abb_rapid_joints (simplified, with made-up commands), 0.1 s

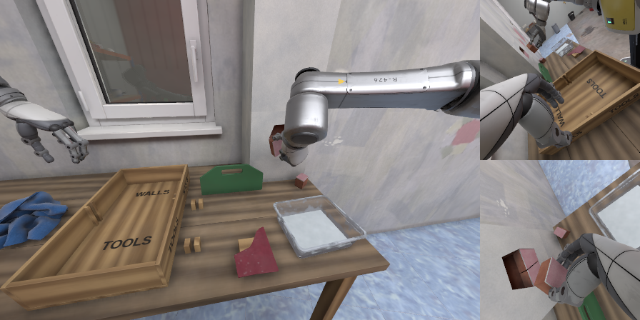R joints 116 74 -89 118 -107 82 41, 621 -226 1038, 96 16 -22, -9 -57 -81, 44, tips 14 20 134, 25 79 135, 7 80 135, -11 47 60. L joints 102 80 -77 73 142 -97 -66, 606 404 1045, 0 0 -100, 3 100 0, 56, tips 13 -15 134, 25 -87 136, 7 -87 135, -11 -43 71. Torso joints 507. Base. Camera 146 -13 1236, 88 -14 -45, -15 -99 0
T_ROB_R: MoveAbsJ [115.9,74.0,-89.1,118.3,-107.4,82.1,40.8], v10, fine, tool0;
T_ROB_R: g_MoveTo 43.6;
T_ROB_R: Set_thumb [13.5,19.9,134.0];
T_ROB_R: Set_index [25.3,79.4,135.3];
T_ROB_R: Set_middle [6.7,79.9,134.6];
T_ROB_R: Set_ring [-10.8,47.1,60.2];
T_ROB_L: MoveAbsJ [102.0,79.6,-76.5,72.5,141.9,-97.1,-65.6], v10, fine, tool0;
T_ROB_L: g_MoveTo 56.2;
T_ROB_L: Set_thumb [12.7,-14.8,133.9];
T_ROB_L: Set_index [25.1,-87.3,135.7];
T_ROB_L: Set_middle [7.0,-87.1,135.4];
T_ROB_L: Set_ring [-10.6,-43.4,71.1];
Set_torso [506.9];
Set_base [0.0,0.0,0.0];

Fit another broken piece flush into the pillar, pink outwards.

T_ROB_R: MoveAbsJ [113.3,78.4,-86.7,118.8,-106.4,76.1,44.1], v200, fine, tool0;
T_ROB_R: g_MoveTo 29.2;
T_ROB_R: Set_thumb [13.5,54.9,123.0];
T_ROB_R: Set_index [23.5,60.4,130.3];
T_ROB_R: Set_middle [6.0,63.0,128.8];
T_ROB_R: Set_ring [-10.8,47.2,60.2];
T_ROB_L: MoveAbsJ [102.0,79.6,-76.6,72.6,141.8,-97.0,-65.6], v10, fine, tool0;
T_ROB_L: g_MoveTo 55.5;
T_ROB_L: Set_thumb [12.5,-14.3,133.9];
T_ROB_L: Set_middle [7.1,-86.4,135.5];
T_ROB_L: Set_ring [-10.6,-43.0,71.2];
Set_base [0.0,0.1,0.0];
